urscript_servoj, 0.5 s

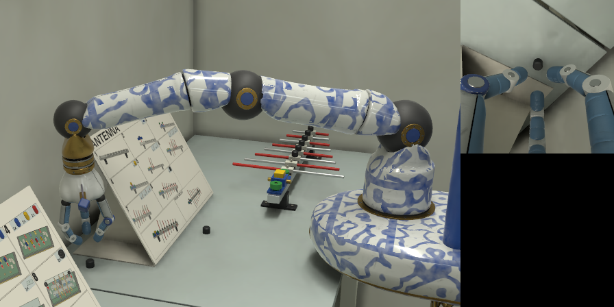R joints -22 72 6 32 -12 79 27, 657 237 86, 0 -11 -99, 100 0 0, 27, tips 0 -22 146, 19 10 146, -19 11 146. Torso joints 594. Base. Camera 33 1409 713, 25 -91 -33, -96 -27 2
servoj([-0.3891, 1.2481, 0.1025, 0.5623, -0.2009, 1.3857, 0.4656])
rq_move(206)
set_thumb([0.000, -0.022, 0.146])
set_index([0.019, 0.010, 0.146])
set_middle([-0.019, 0.011, 0.146])
set_torso([0.594])
set_base([0.000, 0.000, 0.0000])

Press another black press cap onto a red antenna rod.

servoj([-0.3818, 1.2396, 0.0680, 0.7549, -0.2318, 1.1508, 0.5026])
set_middle([-0.018, 0.010, 0.146])
